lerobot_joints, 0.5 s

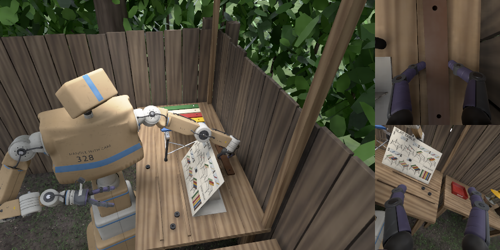R joints 20 38 -38 140 -42 -17 125, 274 2 292, 23 95 -22, 91 -13 39, 126, tips 0 -74 146, 0 74 147. L joints 46 64 -120 17 -55 37 -42, 61 764 16, -39 10 -92, 26 97 0, 45, tips 0 30 146, 0 -32 147. Torso joints 507. Base. Camera 980 22 1151, -72 35 -60, 44 90 1
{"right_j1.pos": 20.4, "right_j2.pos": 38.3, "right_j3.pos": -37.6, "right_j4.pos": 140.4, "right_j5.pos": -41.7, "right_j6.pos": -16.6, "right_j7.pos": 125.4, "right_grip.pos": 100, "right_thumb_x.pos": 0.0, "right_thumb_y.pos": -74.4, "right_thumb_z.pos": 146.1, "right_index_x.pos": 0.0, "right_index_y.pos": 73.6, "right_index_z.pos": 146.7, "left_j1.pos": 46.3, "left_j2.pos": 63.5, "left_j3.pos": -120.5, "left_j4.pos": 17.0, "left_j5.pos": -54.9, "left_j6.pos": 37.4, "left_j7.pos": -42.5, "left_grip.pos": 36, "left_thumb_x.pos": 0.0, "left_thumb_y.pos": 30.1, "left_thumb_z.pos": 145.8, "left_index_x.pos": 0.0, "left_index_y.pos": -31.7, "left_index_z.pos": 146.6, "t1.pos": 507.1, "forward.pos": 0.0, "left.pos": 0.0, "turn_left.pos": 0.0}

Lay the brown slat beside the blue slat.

{"right_j1.pos": 20.4, "right_j2.pos": 38.4, "right_j3.pos": -37.6, "right_j4.pos": 140.4, "right_j5.pos": -41.6, "right_j6.pos": -16.5, "right_j7.pos": 125.4, "right_grip.pos": 100, "right_thumb_x.pos": 0.0, "right_thumb_y.pos": -74.4, "right_thumb_z.pos": 146.1, "right_index_x.pos": 0.0, "right_index_y.pos": 73.6, "right_index_z.pos": 146.8, "left_j1.pos": 47.1, "left_j2.pos": 64.6, "left_j3.pos": -116.9, "left_j4.pos": 17.4, "left_j5.pos": -58.0, "left_j6.pos": 34.3, "left_j7.pos": -46.0, "left_grip.pos": 22, "left_thumb_x.pos": 0.0, "left_thumb_y.pos": 14.3, "left_thumb_z.pos": 141.7, "left_index_x.pos": 0.0, "left_index_y.pos": -10.4, "left_index_z.pos": 140.5, "t1.pos": 507.1, "forward.pos": 0.0, "left.pos": 0.1, "turn_left.pos": 0.0}
